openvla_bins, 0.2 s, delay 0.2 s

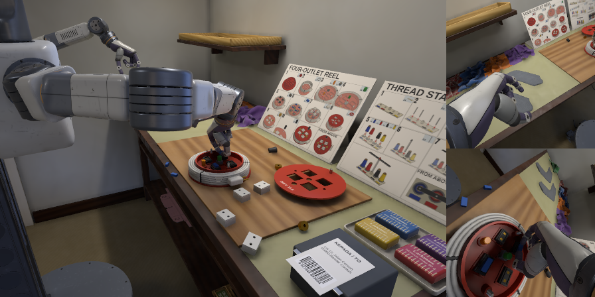R 0 20 921, 26 87 41, -45 -26 85, 7, tips 18 31 106, 18 62 108, 7 45 64, -10 42 58, -22 41 52. L -404 -332 1276, 10 99 3, -95 11 -31, 27, tips 15 -14 124, 21 -77 125, 6 -34 76, -9 -32 67, -20 -34 61. Base. Camera 1225, 0 -92 -39

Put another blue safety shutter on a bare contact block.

128 128 128 128 120 146 0 128 128 128 128 128 128 128 128 128 128 128 128 128 128 128 128 128 128 128 128 128 71 128 128 128 128 128 128 128 128 128 128 128 128 128 128 128 128 128 128
